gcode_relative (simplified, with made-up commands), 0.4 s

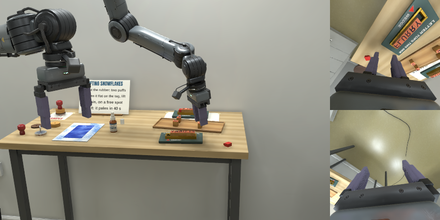R 459 -67 267, 1 1 -100, 16 -99 -1, 94. L 282 504 95, -2 19 -98, -96 27 7, 36. Base. Camera 1224 -326 507, -78 55 -28, 58 81 -3

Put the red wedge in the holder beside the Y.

T2 G91 G1 X53.5 Y38.6 Z5.4 A6.2 B-3.5 C13.0 S35.9
